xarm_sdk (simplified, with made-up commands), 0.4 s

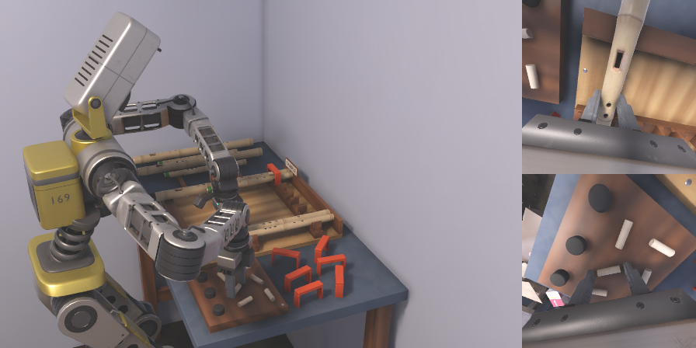R 284 -325 40, 0 0 -100, 76 65 0, 52. L 353 -117 52, 0 0 -100, 10 100 0, 29. Base. Camera -226 -1457 988, 41 79 -45, 89 -46 0
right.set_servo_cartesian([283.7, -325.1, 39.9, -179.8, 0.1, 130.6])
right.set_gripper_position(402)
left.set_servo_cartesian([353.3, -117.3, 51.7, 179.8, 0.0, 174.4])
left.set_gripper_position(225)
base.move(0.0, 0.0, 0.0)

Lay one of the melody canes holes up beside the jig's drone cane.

right.set_servo_cartesian([283.6, -325.2, 39.9, -179.8, 0.0, 130.6])
right.set_gripper_position(275)
left.set_servo_cartesian([355.6, -117.0, 51.7, 179.8, 0.0, 174.4])
left.set_gripper_position(302)
